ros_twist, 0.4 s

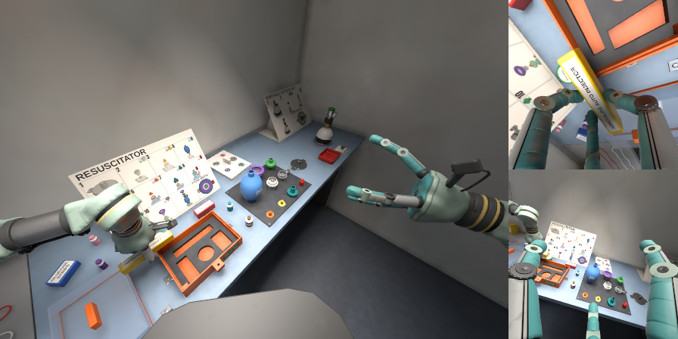R 360 -267 366, 69 72 -7, 69 -68 -25, 142, tips 0 -82 147, 71 41 147, -71 41 147. L 413 275 98, 16 16 -97, -73 -64 -22, 33, tips 0 27 146, 20 -13 145, -19 -13 146. Base. Camera 109 -11 616, 77 -10 -63, -12 -99 0

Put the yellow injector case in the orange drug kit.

right_twist: {linear: {x: 0.000, y: -0.002, z: 0.000}, angular: {x: 0.00, y: 0.00, z: 0.00}}
right_gripper: {position: 0.142}
right_thumb: {thumb_x: 0.000, thumb_y: 0.000, thumb_z: 0.000}
right_index: {index_x: 0.000, index_y: 0.000, index_z: 0.000}
right_middle: {middle_x: 0.000, middle_y: 0.000, middle_z: 0.000}
left_twist: {linear: {x: 0.112, y: -0.177, z: -0.054}, angular: {x: -0.01, y: -0.01, z: -0.04}}
left_gripper: {position: 0.018}
left_thumb: {thumb_x: 0.000, thumb_y: 0.000, thumb_z: 0.000}
left_index: {index_x: 0.000, index_y: 0.000, index_z: 0.000}
left_middle: {middle_x: 0.000, middle_y: 0.000, middle_z: 0.000}
cmd_vel: {linear: {x: 0.000, y: 0.000}, angular: {z: 0.000}}
